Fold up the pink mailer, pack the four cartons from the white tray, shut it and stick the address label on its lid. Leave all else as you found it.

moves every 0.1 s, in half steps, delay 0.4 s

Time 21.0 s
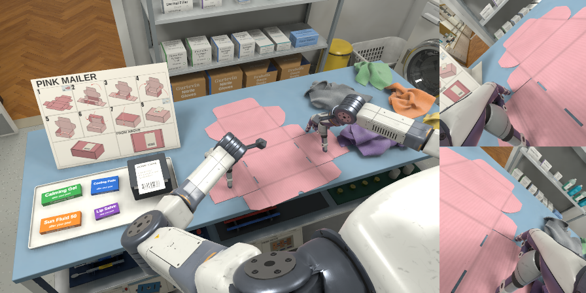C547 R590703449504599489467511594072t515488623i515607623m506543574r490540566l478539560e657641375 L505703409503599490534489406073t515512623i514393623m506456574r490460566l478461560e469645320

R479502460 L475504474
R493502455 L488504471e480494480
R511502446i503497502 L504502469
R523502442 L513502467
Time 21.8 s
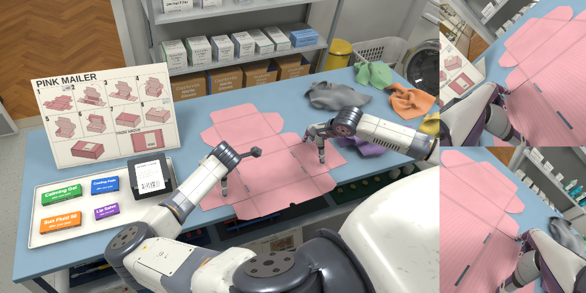C547 R585703434504599489467511594072t515488623i515606623m506543574r490540566l478539560e659644370 L501703401503599490534489406073t515512623i515393623m506456574r490460566l478461560e463644313

R502496503i501497501 L496496501
R506486511 L491486505i502503501
R506470511 L491470505
R503454508i499501500 L495454504i500498499
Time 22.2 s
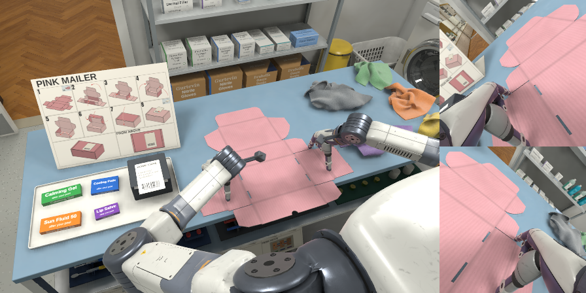C547 R589702428504599490467511594072t515488623i516606624m506543574r490540566l478539560e666644366 L503702397503599490534489406072t515512623i514395624m506456574r490460566l478461560e462645310

R500446500i498503499 L500446500i499494498
R498448497 L503448498i499493498
R498466497 L503466498
L502488499
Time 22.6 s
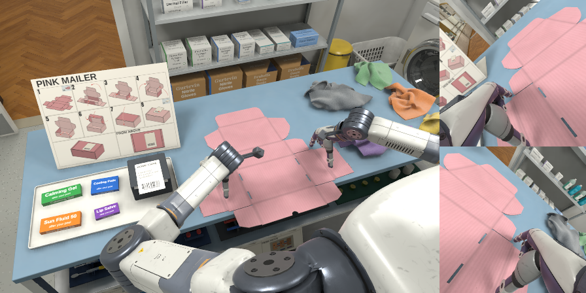C547 R590699429504599489467512594070t515488623i517603625m506543574r490540566l478539560e667642367 L502698398504599489533488406068t515512623i516401626m506456574r490460566l478461560e461644311

hold
hold
R500500500
R500500497500498500500t500505501i500495501 L500500497500502500500t500495501i500505501
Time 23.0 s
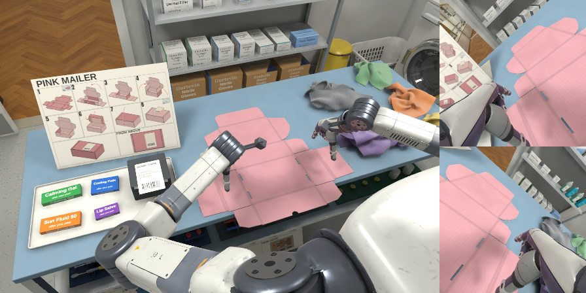C547 R589690429504599489467512594071t515488623i515605624m506543574r490540566l478539560e668640369 L502690397504599489533488406072t515512623i515395624m506456574r490460566l478461560e459641312

R502502486501484502500t500512501i500489501e519488495 L506502488503514500500t500488501i500511501
R505504474505470504500t500514501i500486501e536480487 L513506477507530499500t500486501i500515499
R507506467506462505500t500511497i500487493 L518506471509540498500t500488497i500514493
R507506464505458506500t500510492i500487486 L518506468507542499500t500489491i501515483e471486467
R506506465505458506500t500512484i501489484 L518506468507540499500t501488483i501511485e474484470
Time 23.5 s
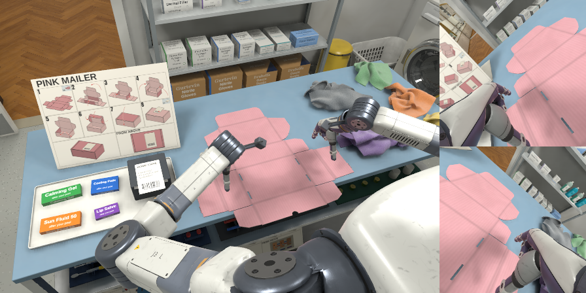C547 R589690429504599489467512593069t515489623i515604624m506543574r490540566l478539560e668639369 L502690397504599489533488406070t515511623i515396624m506456574r490460566l478461560e459641312

R506506465505460506500t500510486i500497493 L518506471509540498500t501491486i500503493
R505506468505460506500t500504492i501497496 L518506471508540497500t500496492i500501498
R505506468505460506500t499501499i500498499 L515506471508540497500t499499500i500501499
R506508465505460506500t500508500i501491497m500500498r500501498l501500498 L517506469507540499500t499493501i501508497m500500498r500499498l501500498
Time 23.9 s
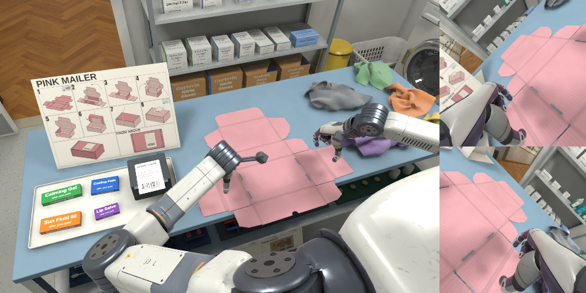C547 R590691423503600493445508583042t515506621i515583618m506543574r490540566l478539560e675635366 L505691392502600493509493401041t515493621i516418617m506456574r490460566l478461560e455640306

R506508465505462506500t500503499i500498499m500500499r500501499l501500500 L517508469507538499500t500496499i500502499m499500500r500499500l501500500
R507506467505460506500t501510496i501492497m500500498r500501498l500500498 L518506471509540498500t501492497i501505499m500500498r500500498l500500498
R505508468505460506500t501497498i500504500m500500501r500500501l500500501 L515508471506540498500t500503498i499496501m500500501r500500501l500500501
R506516472504464505500 L513516475506536498500
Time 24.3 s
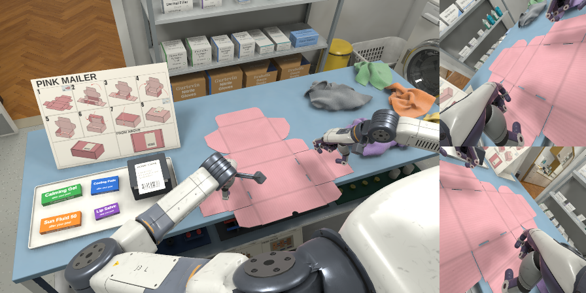C547 R591692416501600498423502564030t516515608i516577608m506543574r490540566l478539560e681631363 L509692386501600498480499402030t516485608i516423608m506456574r490460566l478461560e450637300

R505526474502468503500i499505501m500500502 L511526479503532498500
R504530479501472502500 L511532481502528499500i500499500
R502530483498476501500 L507530487500524500500
R501524489498484501500 L507524489500516500500
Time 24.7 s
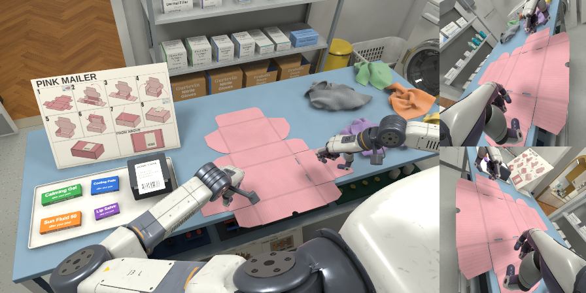C547 R592694409497600501408496539019t516523606i517571606m506543573r490541565l479539558e686626361 L513694380502600503454504412021t516478606i517427607m506456573r490460565l479461558e447633296

R499516493500490500500 L504514495500510500500
R500508497500494500500 L502506496
L502504499
R500500500
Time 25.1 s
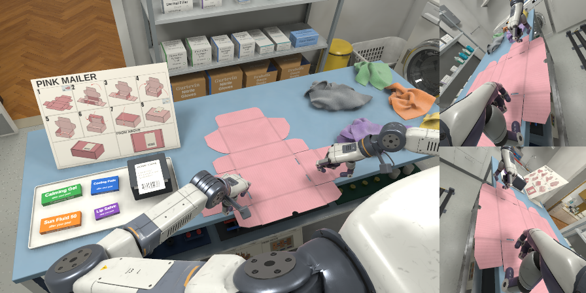C547 R593699405495600501402495520027t516517606i516576607m506543574r490540566l479539560e686627361 L515699376503600505437506423028t516483606i516424607m506456574r490459566l479461560e446632295

hold
hold
R498522494 L500520497499502498500
R495540491 L504538495
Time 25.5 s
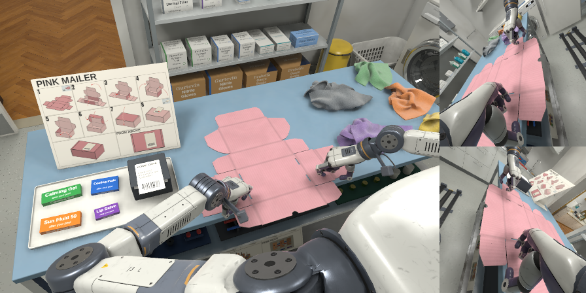C547 R593701404494600501401494515027t516517606i516576607m506543574r490540566l479539560e685628361 L515701376503600505433506426028t516483606i516424607m506456574r490459566l479461560e446632296

R495538491 L505536496
R495520496 L506520501
R493508498 L508508504
R489504496 L512504503e504502512
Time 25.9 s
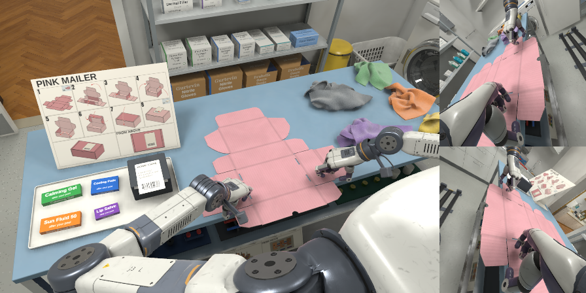C547 R593704403494600501401494515027t516517606i516576607m506543574r490540566l479539560e685628361 L516704375504600504433505426028t516483606i516424607m506456574r490459566l479461560e446632296

R489502496i500502501 L512502503
R489498496 L511498504i499498502
R486480495i499503502 L515480506t501499500
R481458495500502500500t501502500 L519458508500498500500i500497502
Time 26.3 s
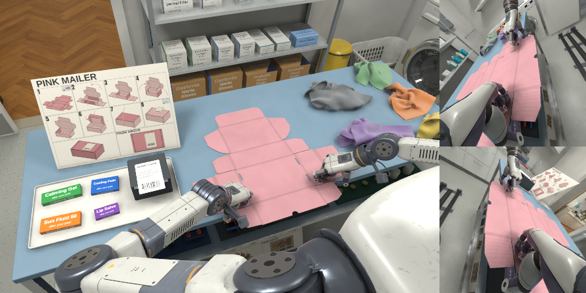C547 R592708402494600501401494515027t516517606i516575606m506543574r490540566l479539560e683631360 L517707375504600504433506426027t516483606i516425606m506456574r490459566l479461560e448635297

R471444492500504500500t502503499i500500501 L526444510500496500500t503497498i500499500
R465448487500506500500t503504498i500499499 L534446511500494500500t504495497i500500499
R454456483498508501500t504505497 L546454517500492497500t505494497i500501499
R446468483498512501500t505506497 L554466521500488497500t505494497
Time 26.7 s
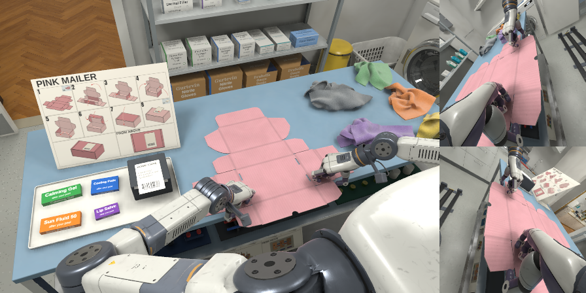C547 R590705402495600501401495515030t514515608i516577608m506543574r490540566l479539560e683631361 L518705376503600504433505426031t513486608i516423608m506456574r490459566l479461560e448634298

R438484485497520502500t505505498 L559484527500478497500t505495498
R437502488498528501500t505504498 L556504530499470498500t504497498
R441520490498534501500t503501499 L552520531499466498500t502500500
R448532492500536500500t501498500 L544532527500464500500t501503501
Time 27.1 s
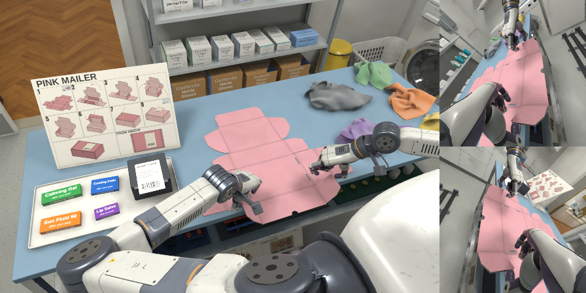C547 R585694399496600502402496519029t513516607i516577607m506543574r490540566l479539560e683629362 L524694378503600504436505423029t514484607i516423607m506456574r490459566l479461560e448633300

R454536493501538502500t499497501e461558482 L540534522503464500500t500503501
R464538490501534502500t498497501e462554477 L532538515503466500500t499503501
R473548491501526502500t498497501e465550474 L527548509501474502500
R478550494501516502500 L522550508501484502500t499502500
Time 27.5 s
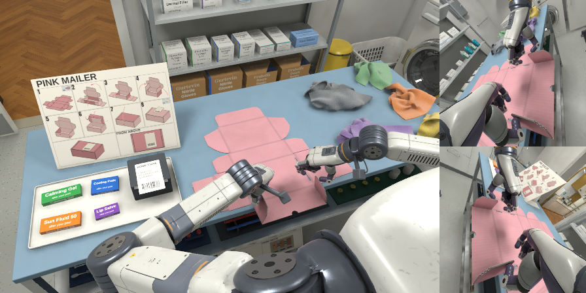C547 R573694397496600501407496538023t519521605i516577607m506543574r490540566l479539560e677637363 L535694383503600504452505412024t519479605i516423607m506456574r490459566l479461560e456642306

R489536499t499498500 L511536507501492502500t499502500
Rt499498500
R500504500 L500504500t499501500
R503496500 L497496500
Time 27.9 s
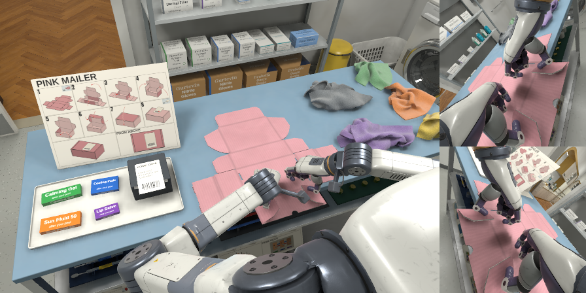C547 R566702395496600502417495556027t517518606i516577607m506543574r490540566l479539560e669648359 L541702386502600505471505404027t518482606i516423607m506456574r490459566l479461560e468652307

R518458506 L481458495e473478501
R535416516t500499500 L461414492
R551404533502496499500 L439402494500504500500
R557420550499490498500t500501500 L426420502499510498500
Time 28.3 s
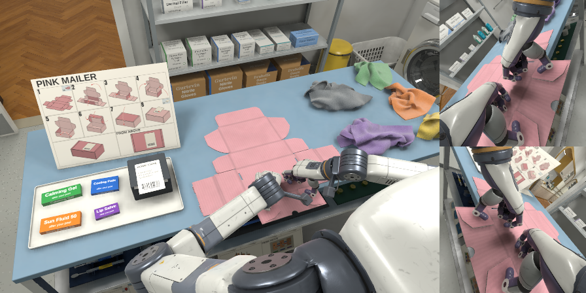C547 R565705395495600503418495557027t516517606i516577607m506543574r490540566l479539560e667651357 L542705387501600505473505404027t516482606i516423607m506456574r490459566l479461560e471655307

R551450582499478498500 L408452528499522498500
R542476609500468500500 L399478559499532498500
R531498625498466501500 L396498578500536500500
R521510625498466501500 L405508584500534500500
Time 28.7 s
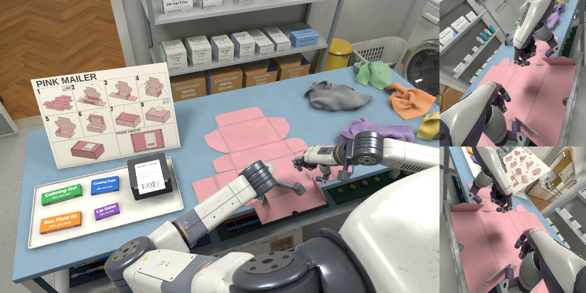C547 R573690400496600504417495556028t516517607i516577607m506543574r490540566l479539560e673643360 L533690386501600505472505404028t516483606i516423607m506456574r490459566l479461560e463648307

R504528619500468500500 L419526588500532500500
R492542610501470502500 L434542592500528500500
R485558588501476502500 L457558579502524499500
R485564562500482500500 L474562558502518499500
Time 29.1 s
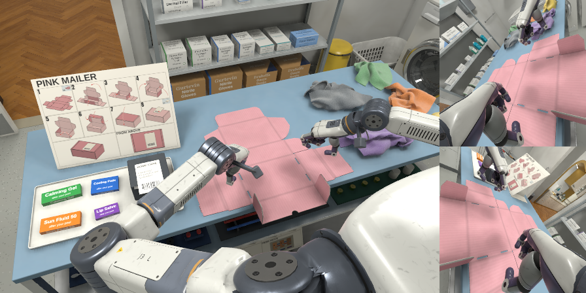C547 R581686422496600502408495538027t516518607i516577607m506543574r490540566l479539560e676631368 L513686397502600504452505413028t516483606i516423607m506456574r490459566l479461560e452634307

R489552534502490499500 L489552534500512500500
R494530518502494499500 L494530518501506502500
R497514510 L498514507501504502500
R498508504502498499500 L498508504
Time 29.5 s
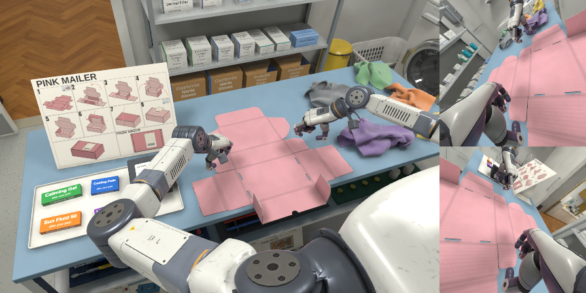C547 R579695442494600500402494519027t516518607i516577607m506543574r490540566l479539560e660635378 L501695414504600504436505423028t516483606i516423607m506456574r490459566l479461560e456632318

hold
hold
hold
hold
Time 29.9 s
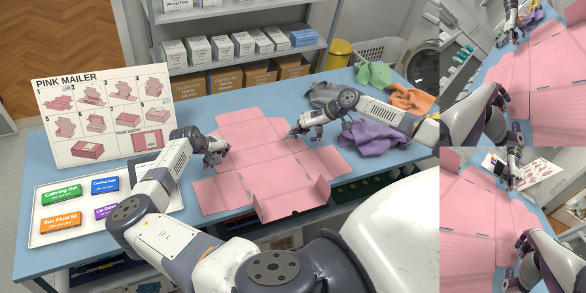C547 R578701446495600500401495515027t516518607i516577607m506543574r490540566l479539560e650637380 L500701418504600504433505426028t516483606i516423607m506456574r490459566l479461560e463635323

R496522505 L501522504
R493540511501500502500 L501542512
R491538507 L503540510
R494518505 L502518509
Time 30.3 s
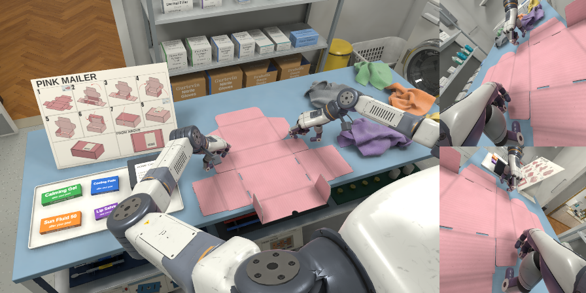C547 R578702446495600501401495515027t516518607i516577607m506543574r490540566l479539560e650638380 L500701418504600504433505426028t516483606i516423607m506456574r490459566l479461560e463635323

R492506499 L507506502
R489504496 L511504501
R486504495 L514504505
R488500497i500501501 L512500506
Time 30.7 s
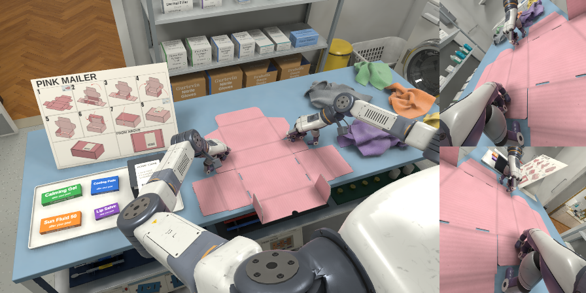C547 R576707447494600501401494514027t516518607i516576607m506543574r490540566l479539560e646640380 L500707420504600504433505426027t516483606i516424607m506456574r490459566l479461560e467638325

R484482495 L515482506500498500500t500499500
R481460495498502501500 L519460508i500498501e485480504
R471446492498504501500 L527446512502496499500t502497499i500499501e486474508
R463446485498506501500t503503498 L537446512502496499500e493476513
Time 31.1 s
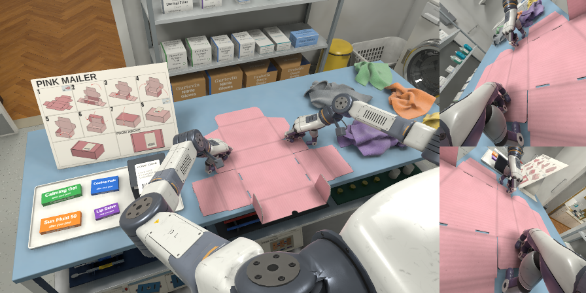C547 R575707447495600501401495515028t515517607i516576607m506543574r490540566l479539560e645640380 L501707420503600504433505426029t516484607i516424607m506456574r490459566l479461560e468638326

R454454483500508500500t504504497 L548454516500492497500t504495497i500501499
R445468482498512501500t505505497 L554466521499488498500t505495497i500501499
R442488484498520501500t506504498 L560484525499480498500t506495498
R439504487498528501500t506501499 L559502527499472498500
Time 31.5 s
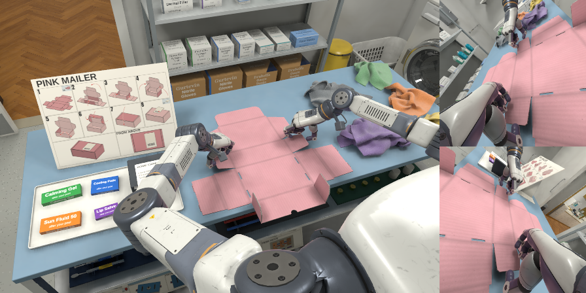C547 R573700446495600501401495516031t513514608i516577608m506543574r490540566l479539560e647638381 L503700422502600504434505425031t513486608i516423608m506456574r490459566l479461560e465635326

R443520489498534501500 L554522527500466500500t503500500
R447534488498534501500t502497501e480516498 L548534526500464500500t502502501
R457548490500534500500t500496501 L537548522500466500500t500504501
R461544495501534502500t499497501 L534542521502468499500t500503501
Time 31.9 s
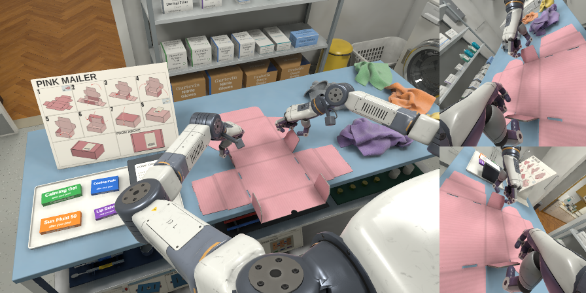C547 R563691443495600502404495527024t516521605i516577608m506543574r490540566l479539560e647636382 L513691425503600504443505418024t517479605i516424607m506456574r490459566l479461560e466631330

R471546492501526502500t499497501 L527548512503474500500t499503501
R481546492503516500500t498498500 L521546507503484500500t498502500
R489534496t498498500 L511534504501492502500t498502500
R494516499500502500500 L502514503
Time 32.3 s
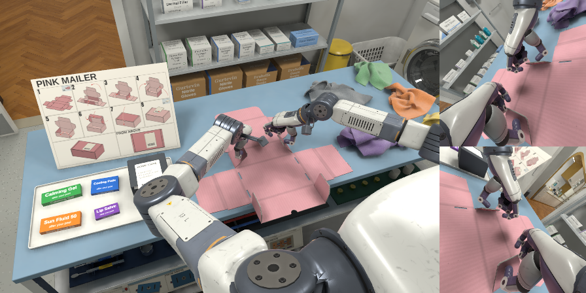C547 R553698442496600502413495549026t519519606i516577608m506543574r490540566l479539560e643639382 L522698431502600504464505407026t519481606i516424607m506456574r490459566l479461560e473634334

Rt499499500
R502498503 L497498500e493492501
R516462508 L484462495t499501500
R534420514 L466420489
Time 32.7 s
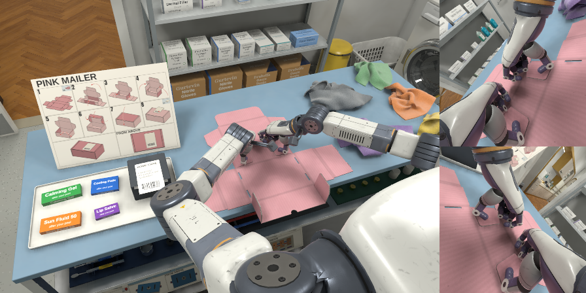C547 R549705440495600503418494558028t517517607i516577608m506543574r490540566l479539560e638644380 L526705432501600505473505404028t517483606i516424607m506456574r490459566l479461560e481639335

R558404516500498500500 L446406476500502500500
R576418509500494500500t500501500 L434418460500506500500t500499500
R594448503500486500500 L425448442500516500500
R608472495500478500500 L421472427499522498500
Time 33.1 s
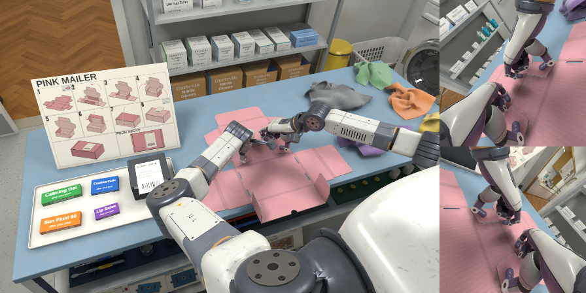C547 R551701441496600503418495558028t516517607i516577608m506543574r490540566l479539560e639643380 L524700431501600505474505404028t516483607i516424607m506456574r490459566l479461560e479638335

R615494482499472498500 L422492413499526498500e420472420
R612502468498472501500 L431502404499528498500
R606516453498472501500 L446514395499530498500
R604526445500472500500 L455526390497530500500
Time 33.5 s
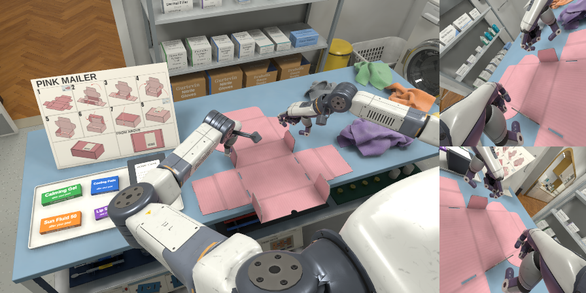C547 R567686443495600504415494552028t516517607i516577608m506543574r490540566l479539560e653635381 L510686422501600506467506406028t516483607i516424607m506456574r490459566l479461560e463631327

R597532442499472498500 L462534393498528501500
R592538446497474500500 L463540397499526498500
R572550459498482501500e538488468 L470550419499520498500
R552560475500490500500 L475558446
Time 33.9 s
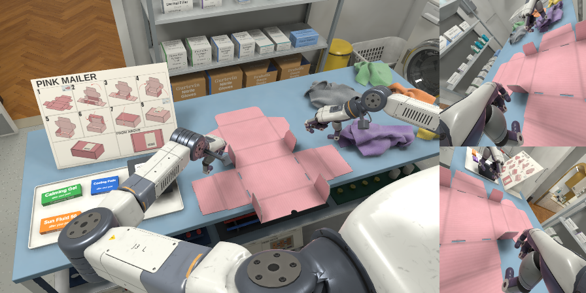C547 R590687435495600503406494535028t516517607i516577608m506543574r490540566l479539560e671630373 L497687402503600505450506414027t516482607i516424607m506456574r490459566l479461560e449626310

R531550488499494498500 L485550471499506498500
R518532494 L490532487
R509516498 L495516494
R505508496 L496508495
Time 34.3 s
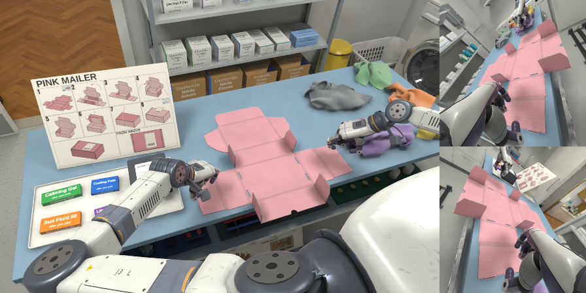C547 R607696425494600502402494520028t516517607i516577608m506543574r490540566l479539560e683626364 L491696384503600505437506423027t516482607i516424607m506456574r490459566l479461560e442625294

R502502499
L499502498
hold
R500502500
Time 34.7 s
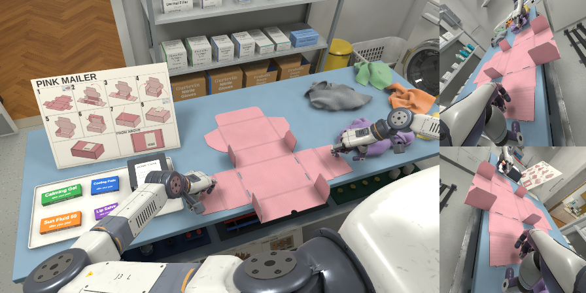C547 R610702424495600501402495518028t516517607i516577608m506543574r490540566l479539560e684628362 L489702381504600504435506424027t516482607i516424607m506456574r490459566l479461560e442627291

hold
hold
hold
R496510498 L500512503500500503500
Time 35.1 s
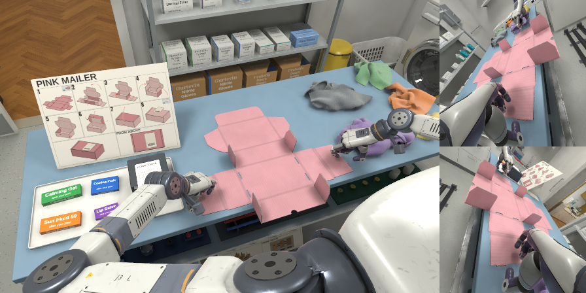C547 R610702424495600501402495518028t516517607i516577608m506543574r490540566l479539560e684628362 L489702381504600504435506424027t516482607i516424607m506456574r490459566l479461560e442627290

R495522496 L499524506500502503500
R496526495 L501526504
R499522498 L501522502
R500514500 L500514500e502500506
R497510500 L503510500
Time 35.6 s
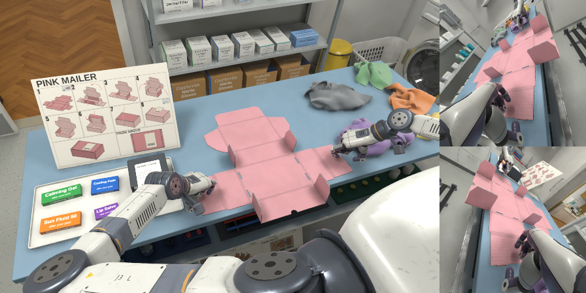C547 R610703424495600501402495518028t516517607i516577608m506543574r490540566l479539560e684628362 L489703381503600504435505424027t516482607i516424607m506456574r490459566l479461560e442627291

R493506498 L508506504
R489504496 L512504503i500499501
R486504495 L512504503
R486500495 L512500503t501500500
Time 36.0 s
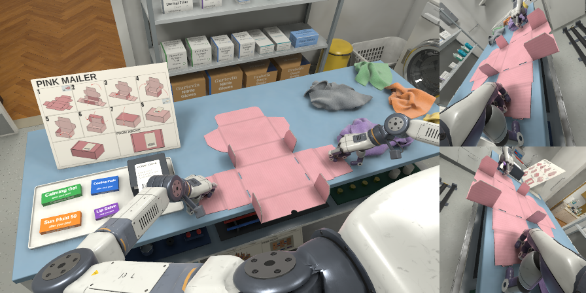C547 R610707424495600501402495518028t516517607i516577608m506543574r490540566l479539560e682630362 L489707381503600504435505424027t516482607i516424607m506456574r490459566l479461560e443629292

R486484495 L512484503
R488466497t502500500i500499500 L514466505
R484452495500500503500t502503500i500496499m500500499r500500499l500500499 L516454508
R475450491t502507499i501493498m500500497r500500497l500500497 L523452507502500496500t503497498
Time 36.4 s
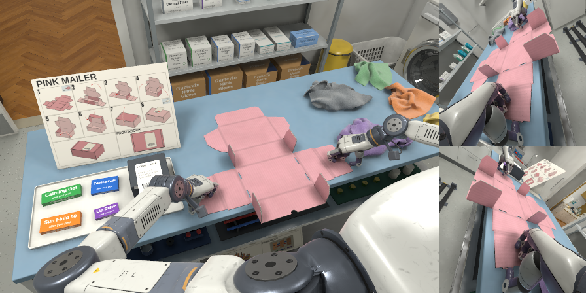C547 R608707423495600501402495518028t515517607i516576607m506543574r490540566l479539560e682631362 L490707382503600504435505424028t515483607i516425607m506456574r490459566l479461560e444629293

R470456488499502506500t503511498i501492498 L530454509504500495500
R465462487501502507500t503504498i499504501m500500501r500500501l500500501 L537460512504500495500t504496497
R459468486501500512500t505504497l500500502 L542468515507500492500t505496497
R455474484501500517500t505504497i499506501 L545474516511498489500t505496498
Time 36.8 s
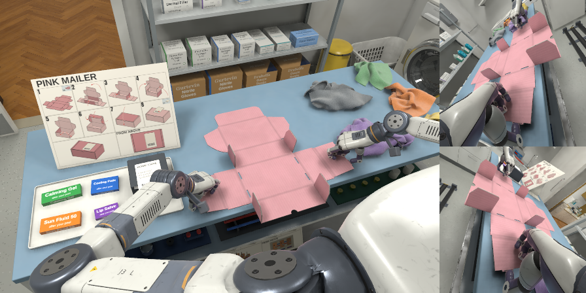C547 R607702423495600501402495518030t513514608i516575607m506543574r490540566l479539559e683628362 L491702382502600504435504425030t514485608i516423608m506456574r490459566l479461560e443627293

R452482484501500524500t506504498 L548480516518498484500t505496498
R458490485502500526500 L544490514519500482500
R471498489502500519500t504500499 L527498509513500487500t503501500
R486504495t503498500
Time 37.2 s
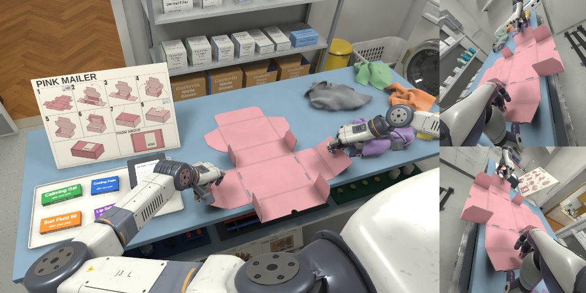C547 R602693421491600503402491518028t513515607i516575607m506543574r490540565l479539559e685626362 L496693384505600507434509425029t514483607i516423608m506456574r490459566l479461560e442625294

Lt501504501
Rt501496501 Lt500505501
hold
Rt500495501 Lt500505501
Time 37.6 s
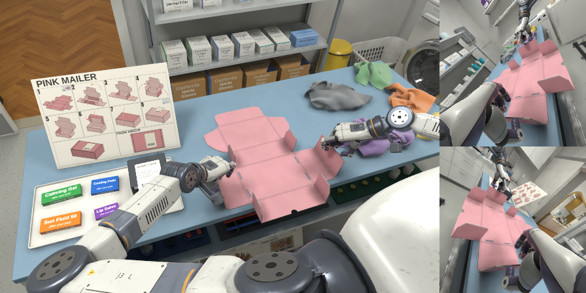C547 R594688418477597505404476518024t517521605i516576607m506544574r490540566l479539559e686627360 L504688387515597518436523427023t518478604i516423608m506456574r490459566l479461560e443627292

Rt500495501 Lt500505501
L503510500t500505501
Rt501496501
R503512500499500498500t501490506i499508508 L498514497497500500500t500510506i499493508
